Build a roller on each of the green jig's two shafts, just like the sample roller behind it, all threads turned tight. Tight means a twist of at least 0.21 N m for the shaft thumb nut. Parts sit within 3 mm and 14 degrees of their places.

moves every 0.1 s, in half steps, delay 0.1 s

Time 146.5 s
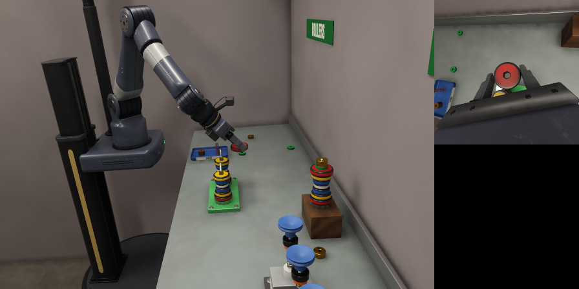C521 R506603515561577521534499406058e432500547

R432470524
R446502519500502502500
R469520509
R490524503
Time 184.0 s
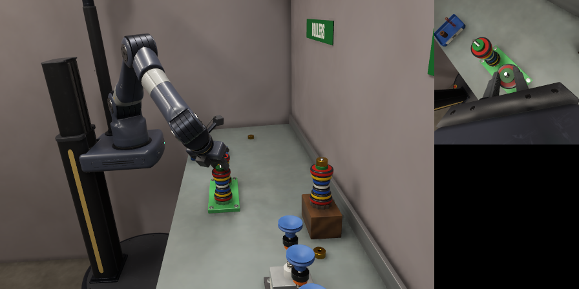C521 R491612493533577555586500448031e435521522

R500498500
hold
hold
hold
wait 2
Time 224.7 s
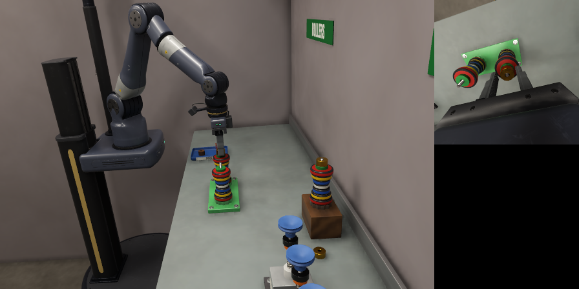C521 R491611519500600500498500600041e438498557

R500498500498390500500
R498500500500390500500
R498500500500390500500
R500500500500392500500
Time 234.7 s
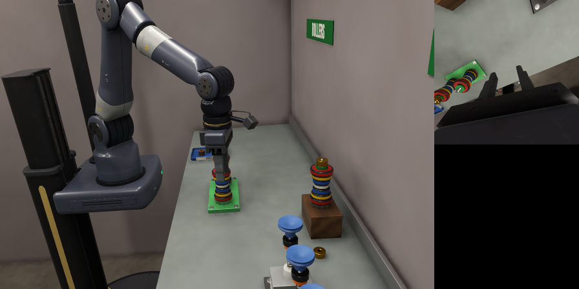C521 R492596443499600500481500402044e435492487

R537508485500482500500
R554514479500474500500
R566518476500468500500
R571524474500466500500
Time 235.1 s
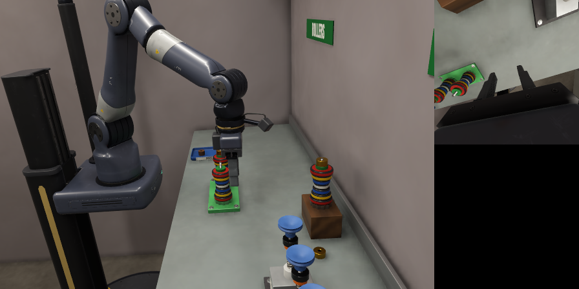C521 R501598439499600500496500400047e441495483

R573530472500464500500
R569532474500464498500
R566536476500464498500
R566540476500462498500
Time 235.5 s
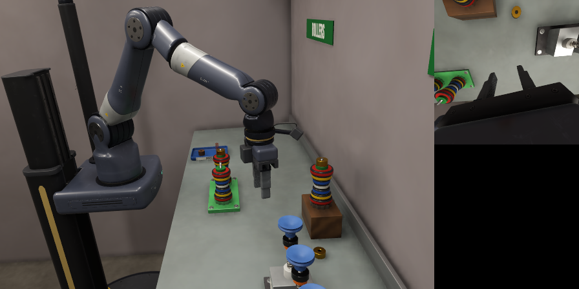C521 R517605433499600500523500403047e454504476

R564544478500464498500
R562548477500464500500
R558552477498464500500
R556556479498464498500
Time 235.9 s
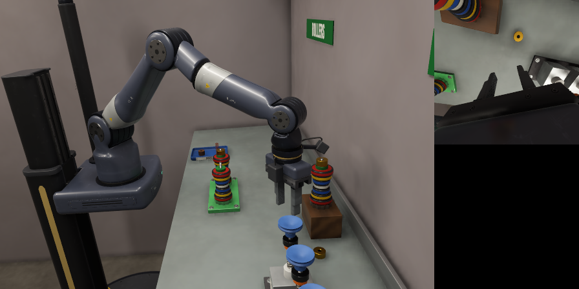C521 R529614428499600501546501411047e466518470

R554556481500464498500
R548552482500468498500
R537542485500474498500
R525526490498482500500
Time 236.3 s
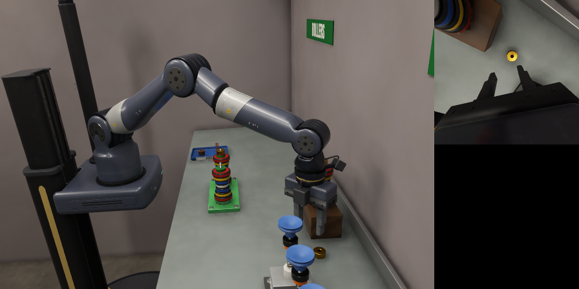C521 R542628423500600500569500428047e476534465

R514516495498490500500
R506508499500496498500
R502504498500498498500
hold
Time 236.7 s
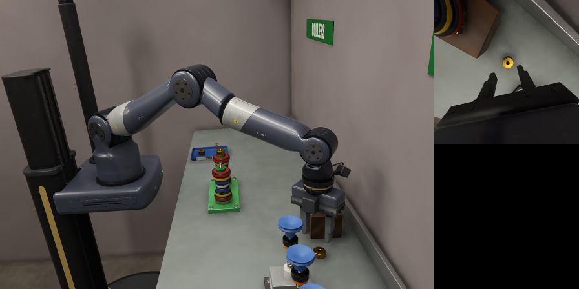C521 R546631422500600500575500433047e479540464

hold
R498498500500500500500
hold
R498502500
R502518502
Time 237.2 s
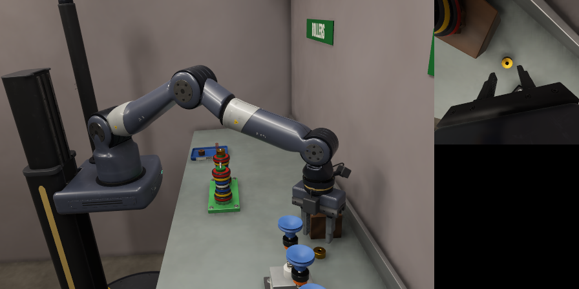C521 R546632422500600500575500434047e479541464

R506538503
R506546503
R504542500
R502534500
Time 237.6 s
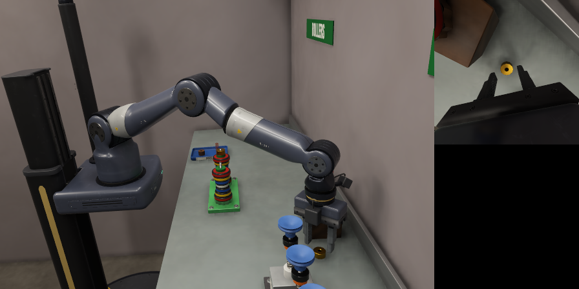C521 R547640422500600500575500434047e480546463

R498526502500500500475
R498514502
hold
hold
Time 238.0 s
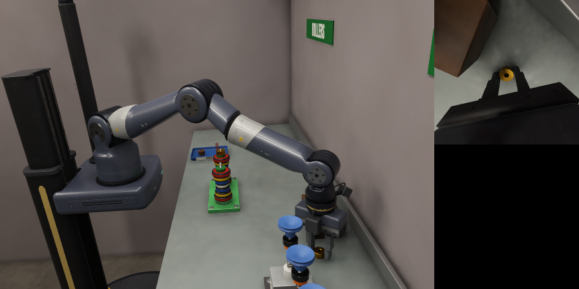C521 R547645422500600500575500434033e482550463

hold
hold
R498498500500500500492
R498498502
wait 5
R498476502
R498450502
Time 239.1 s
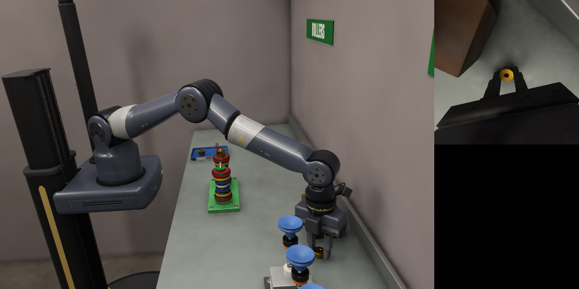C521 R547645422500600500575500434029e482550463

R496422504
R491408507
R483400515
R472404522
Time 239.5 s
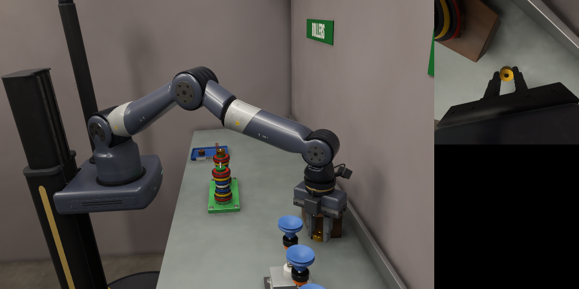C521 R547633423500600500575500434029e479540464

R459410532
R446422543
R433438552
R427456558
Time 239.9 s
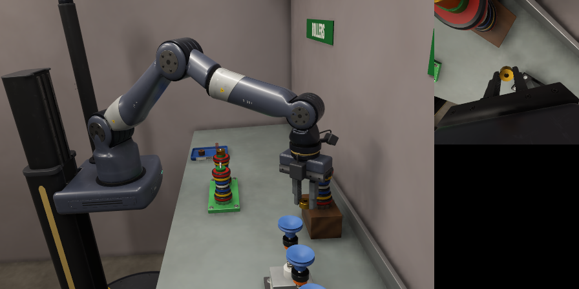C521 R538611430500600500575500434029e470521471

R422474561
R420486563
R418492565
R420496567
